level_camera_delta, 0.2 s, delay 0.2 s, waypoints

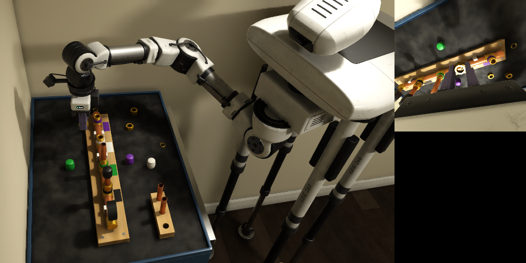R -212 790 815, 0 100 0, -15 0 99, 23. Base. Camera 923, 11 69 72, 99 -15 0

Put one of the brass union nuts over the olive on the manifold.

R557461435500473499477 B500500500
